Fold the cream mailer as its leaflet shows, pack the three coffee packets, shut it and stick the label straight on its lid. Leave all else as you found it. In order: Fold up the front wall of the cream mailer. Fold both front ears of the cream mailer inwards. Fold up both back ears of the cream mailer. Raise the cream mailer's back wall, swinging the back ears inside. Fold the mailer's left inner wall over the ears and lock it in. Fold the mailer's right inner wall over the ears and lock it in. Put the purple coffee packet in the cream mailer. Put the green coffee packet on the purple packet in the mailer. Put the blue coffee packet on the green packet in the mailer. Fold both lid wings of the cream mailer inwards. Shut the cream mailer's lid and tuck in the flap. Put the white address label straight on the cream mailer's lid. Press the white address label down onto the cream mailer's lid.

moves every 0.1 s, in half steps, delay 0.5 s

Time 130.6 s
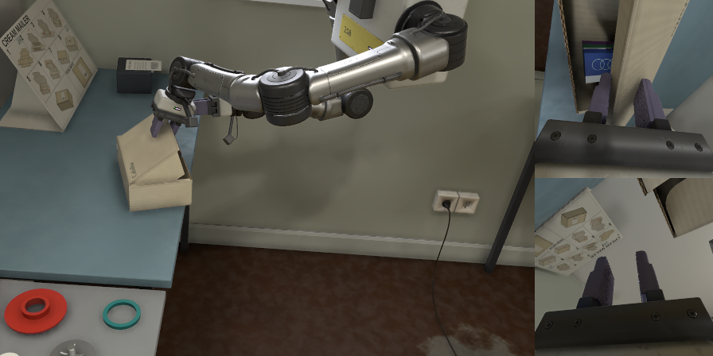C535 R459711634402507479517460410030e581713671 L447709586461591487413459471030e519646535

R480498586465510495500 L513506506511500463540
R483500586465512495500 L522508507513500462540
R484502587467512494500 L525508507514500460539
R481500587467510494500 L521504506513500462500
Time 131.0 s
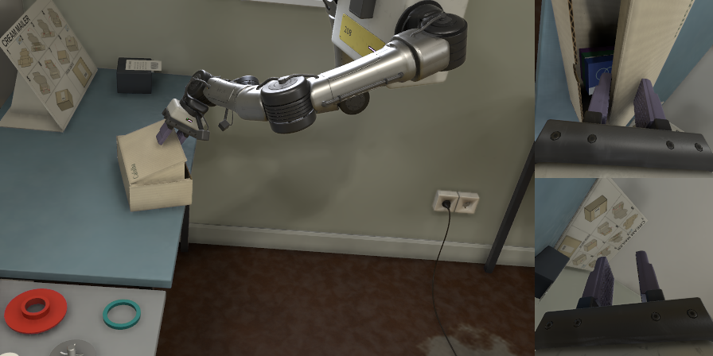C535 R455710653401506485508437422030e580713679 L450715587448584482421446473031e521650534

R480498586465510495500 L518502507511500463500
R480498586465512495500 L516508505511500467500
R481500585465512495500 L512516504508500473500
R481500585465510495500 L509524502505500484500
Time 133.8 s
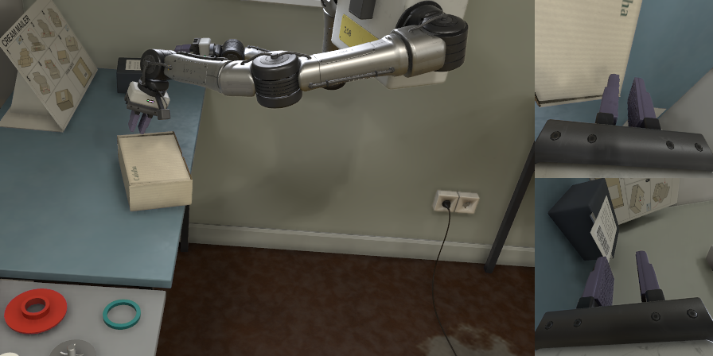C535 R441710717401514505486401501030e568708712 L432703584467594490411466470010e515642547

R479526507
R457552512
R443554514
R440546511
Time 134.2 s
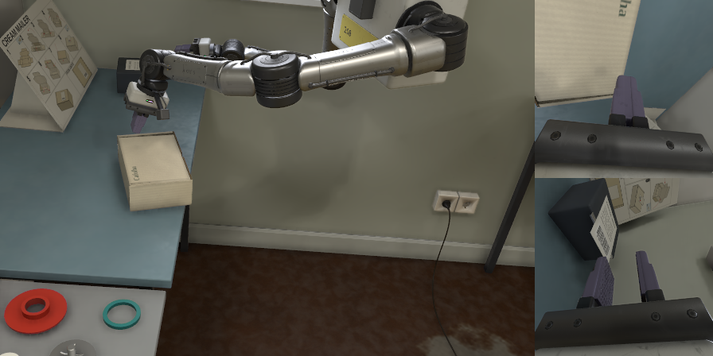C535 R441710717401514505486401501030e568708712 L431703584468594490411466470000e515643547

R449528506
R462512503
R479502501
hold
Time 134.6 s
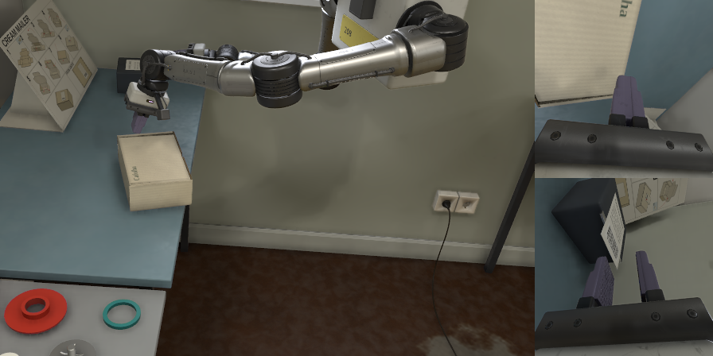C535 R433718719401514505486401501030e560709712 L431703584468594490411466470000e515643547

hold
R503500500500498500497
hold
hold
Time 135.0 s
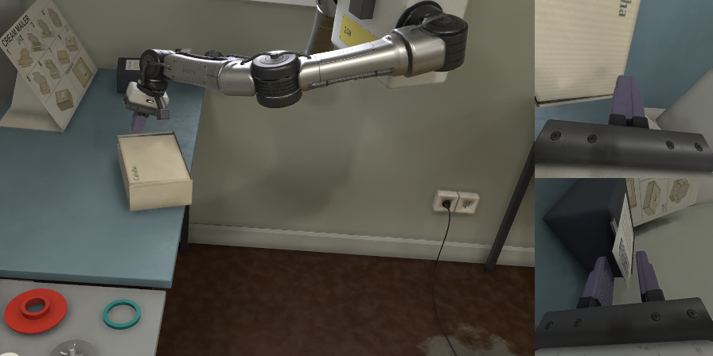C535 R424722720401514505486401501030e552709713 L431703584468594490411466470000e515643547

R500500500500500500496
R500500500500500500497
hold
R499500502500500500497
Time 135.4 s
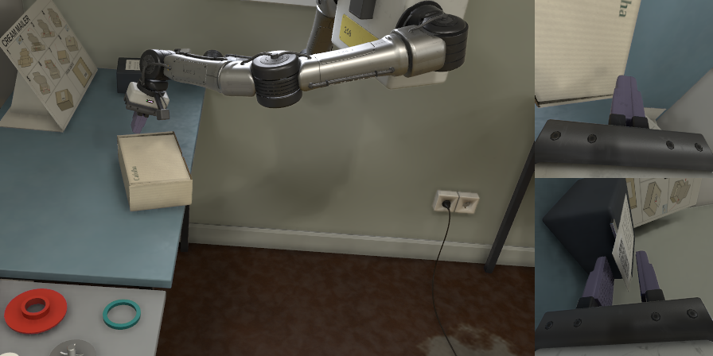C535 R424722720401514504486401501030e551709713 L432703584468594490411466470000e515643547

hold
R500500500500500500497
hold
R500500500500500500497
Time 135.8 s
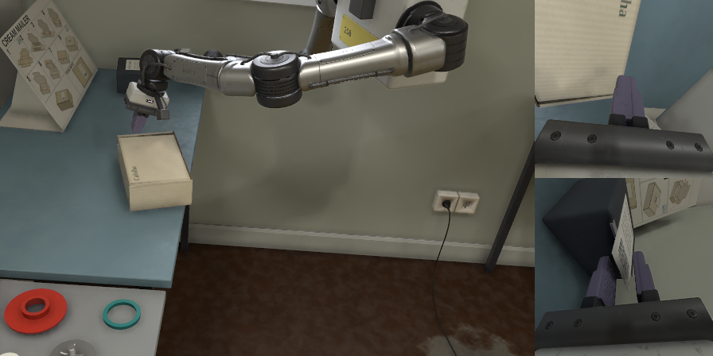C535 R424722720401514504486401501024e551708714 L431703584468594490411466470000e515643547

hold
R500500500500500500497
hold
R500500500500500500497
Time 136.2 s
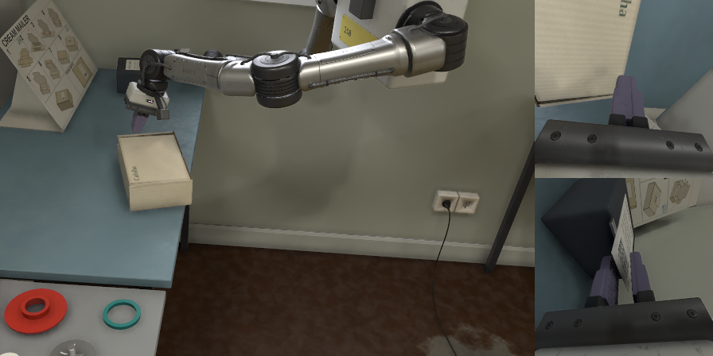C535 R424722720401514504486401501018e551708714 L431703584468594490411466470000e515643547

hold
R500500500500500500497
hold
R500502500500502500497
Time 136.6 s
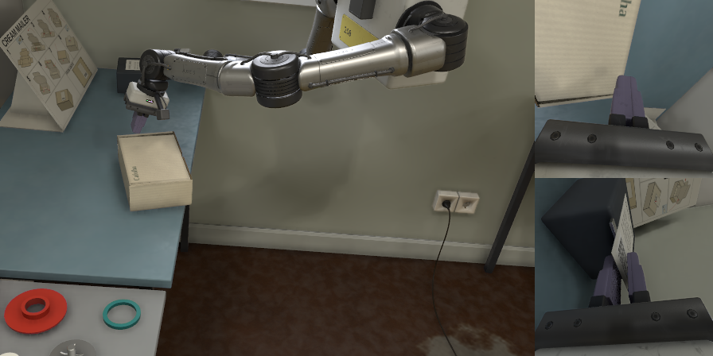C535 R424722720401514504486401501012e551708714 L431703584468594490411466470000e515643547

hold
hold
hold
Re500494510
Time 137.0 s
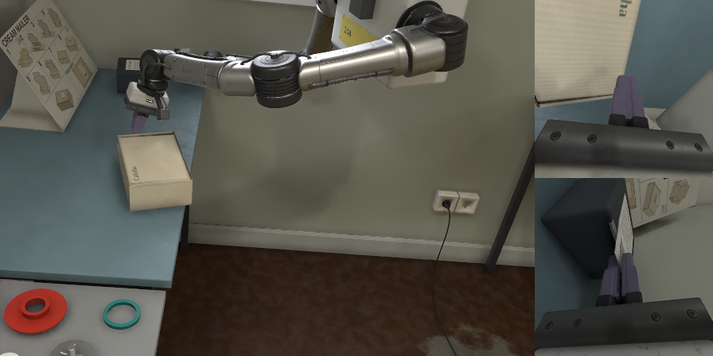C535 R424721720401514504486401501002e551708714 L431703584468594490411466470000e515643547

hold
Re500492516
R500506500498500496500
Re499492520
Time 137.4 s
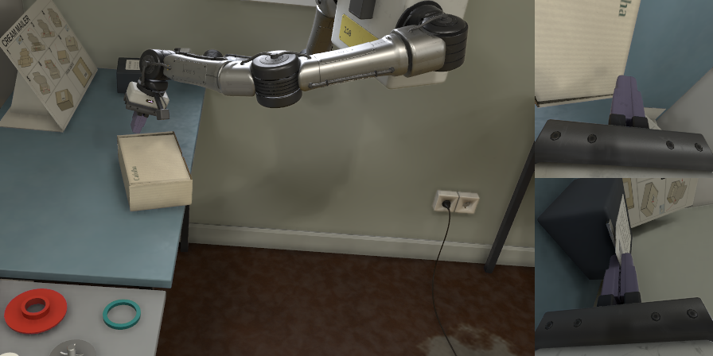C535 R424721720401512504488401500000e551709713 L431703584468594490411466470000e515643547

hold
R507484498e506484531
R516448492498498499500e517474549
R526426470498496499500e523478541
